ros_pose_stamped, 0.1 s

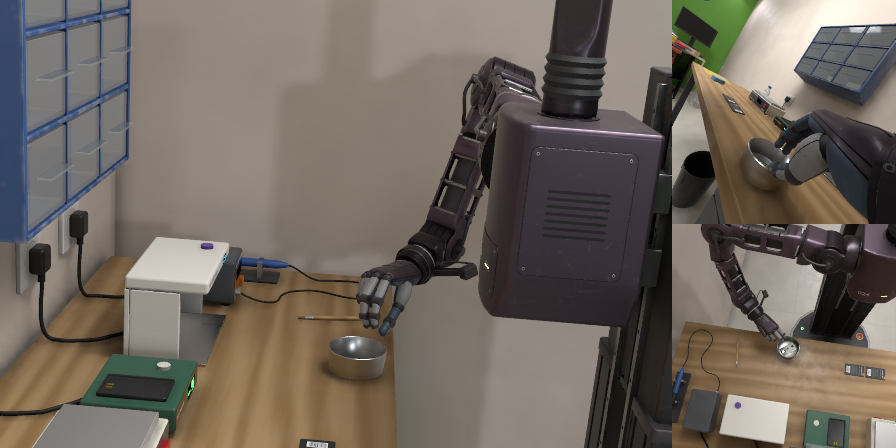R 231 -277 63, 24 52 -82, 61 58 55, 18, tips 13 24 104, 20 55 105, 5 55 105, -8 34 56, -18 33 50. Camera 271 1085 594, 2 -96 -27, -100 -4 7
pose: {position: {x: 0.2309, y: -0.2775, z: 0.0626}, orientation: {x: 0.348, y: 0.887, z: 0.302, w: 0.018}}
gripper: {position: 0.0179}
thumb: {thumb_x: 0.0126, thumb_y: 0.0242, thumb_z: 0.1042}
index: {index_x: 0.0200, index_y: 0.0548, index_z: 0.1050}
middle: {middle_x: 0.0050, middle_y: 0.0545, middle_z: 0.1053}
ring: {ring_x: -0.0084, ring_y: 0.0341, ring_z: 0.0556}
little: {little_x: -0.0179, little_y: 0.0331, little_z: 0.0499}

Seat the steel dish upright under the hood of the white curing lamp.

pose: {position: {x: 0.2311, y: -0.2774, z: 0.0570}, orientation: {x: 0.348, y: 0.887, z: 0.302, w: 0.018}}
gripper: {position: 0.0185}
thumb: {thumb_x: 0.0131, thumb_y: 0.0236, thumb_z: 0.1044}
index: {index_x: 0.0200, index_y: 0.0550, index_z: 0.1051}
middle: {middle_x: 0.0050, middle_y: 0.0547, middle_z: 0.1053}
ring: {ring_x: -0.0084, ring_y: 0.0341, ring_z: 0.0557}
little: {little_x: -0.0180, little_y: 0.0333, little_z: 0.0494}
